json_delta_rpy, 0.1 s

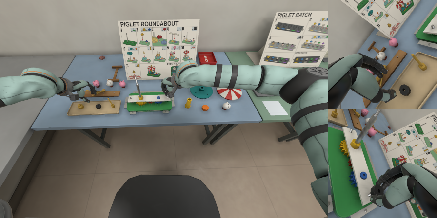R 553 -8 74, 0 0 -100, 80 60 0, 20, tips 13 23 105, 20 55 105, 5 56 106. L 511 352 91, 0 0 -100, -99 13 0, 35, tips 13 -15 104, 20 -63 105, 5 -64 105. Base. Head 1 46. Camera 170 3 518, 54 1 -84, 2 -100 0

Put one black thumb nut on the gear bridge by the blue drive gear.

{"right": {"grip": 0.06}}
